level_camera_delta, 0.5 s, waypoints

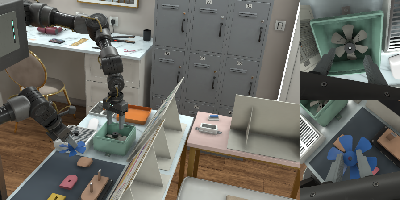R -270 767 1163, 41 85 33, 63 0 -77, 27. L -121 806 1390, 0 100 0, -81 0 59, 60. Camera 917, 2 44 90, 100 -5 0

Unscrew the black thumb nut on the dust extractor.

R500500500500500500473 L500512500500514500491
